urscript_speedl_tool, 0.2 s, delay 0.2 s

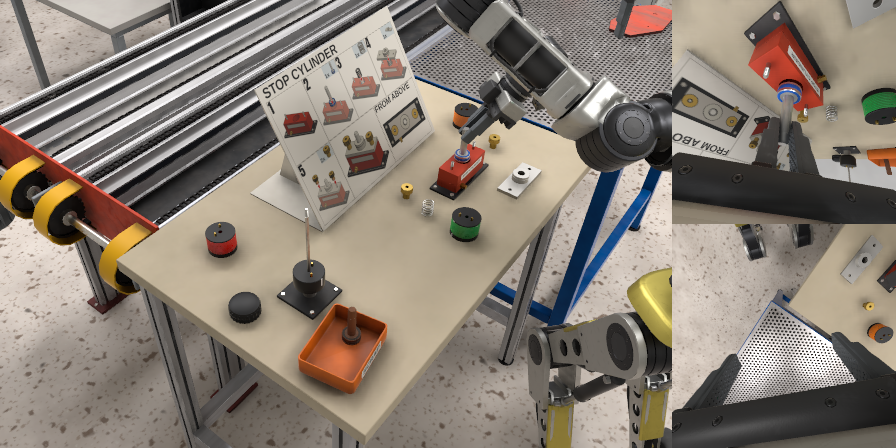R 610 607 1204, 0 100 0, -99 0 -17, 110. L 266 785 1104, -61 79 -5, 8 0 -100, 13. Base. Camera 1699, 0 68 73, 100 0 0

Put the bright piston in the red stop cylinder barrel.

speedl(in_tool([0.000, 0.000, 0.000, 0.00, 0.00, 0.00]), a=5) # right
rq_move(0) # right
speedl(in_tool([0.017, 0.002, 0.017, -0.01, -0.01, 0.00]), a=5) # left
rq_move(255) # left
set_base([0.000, 0.000, 0.00])
